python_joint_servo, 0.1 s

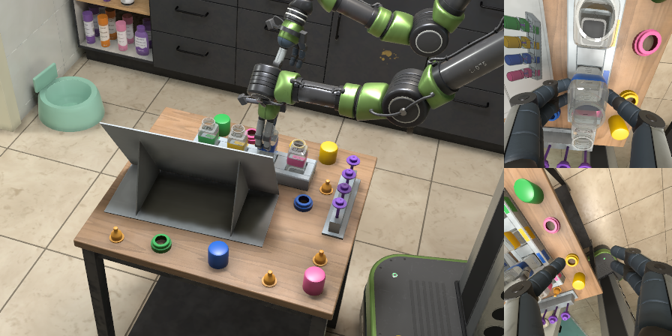R joints 7 15 95 37 -92 120, 583 -221 200, 0 0 -100, -50 -87 0, 63, tips 0 -41 145, 12 39 146, -12 39 146. L joints -17 33 52 39 -83 91, 620 -13 113, 1 2 -100, -21 -98 -2, 42, tips 0 29 145, 12 -30 146, -12 -29 146. Torso joints 754. Base. Camera 578 1404 1299, 4 -74 -68, -99 -10 4
right.servo_j([0.130, 0.262, 1.656, 0.637, -1.599, 2.088])
right.gripper.move(0.063)
right.move_thumb(0.000, -0.041, 0.145)
right.move_index(0.012, 0.039, 0.146)
right.move_middle(-0.012, 0.039, 0.146)
left.servo_j([-0.298, 0.581, 0.912, 0.679, -1.454, 1.583])
left.gripper.move(0.042)
left.move_thumb(0.000, 0.029, 0.145)
left.move_index(0.012, -0.030, 0.146)
left.move_middle(-0.012, -0.029, 0.146)
torso.move(0.754)
base.move(0.000, 0.000, 0.000)

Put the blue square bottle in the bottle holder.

right.move_thumb(0.000, -0.040, 0.146)
left.servo_j([-0.297, 0.586, 0.881, 0.681, -1.434, 1.566])
left.gripper.move(0.027)
left.move_thumb(0.000, 0.005, 0.137)
left.move_index(0.012, -0.008, 0.140)
left.move_middle(-0.012, -0.008, 0.140)
